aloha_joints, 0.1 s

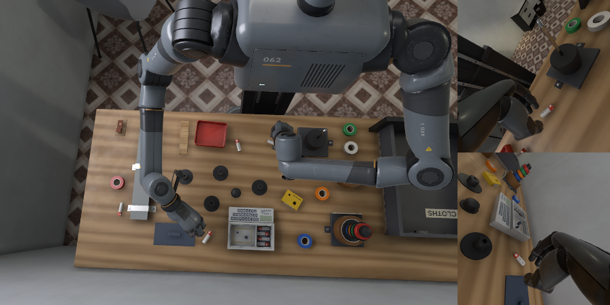R joints -13 32 -8 84 -92 38 79, 473 -261 77, 39 0 -92, 50 84 21, 25, tips 17 26 124, 25 67 125, 6 67 124, -13 40 67. L joints 49 34 -100 107 -105 64 61, 161 21 86, 12 -26 -96, 94 -29 20, 24, tips 16 -27 124, 25 -67 125, 6 -67 124, -13 -40 67. Torso joints 823. Base. Camera 449 -138 1129, -22 -1 -97, -5 100 0
[0.857, 0.601, -1.744, 1.862, -1.839, 1.117, 1.059, 0.25, 0.016, -0.027, 0.124, 0.025, -0.067, 0.125, 0.006, -0.067, 0.124, -0.013, -0.040, 0.067, -0.223, 0.565, -0.136, 1.463, -1.602, 0.665, 1.379, 0.26, 0.017, 0.026, 0.124, 0.025, 0.067, 0.125, 0.006, 0.067, 0.124, -0.013, 0.040, 0.067, 0.823, 0.000, 0.000, 0.000]

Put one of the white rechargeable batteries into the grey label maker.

[0.833, 0.492, -1.764, 1.714, -1.786, 1.198, 1.066, 0.25, 0.017, -0.026, 0.124, 0.025, -0.067, 0.124, 0.006, -0.067, 0.124, -0.013, -0.040, 0.067, -0.225, 0.564, -0.136, 1.466, -1.607, 0.659, 1.386, 0.25, 0.017, 0.026, 0.124, 0.025, 0.067, 0.124, 0.006, 0.067, 0.124, -0.013, 0.040, 0.067, 0.823, 0.000, 0.000, 0.000]
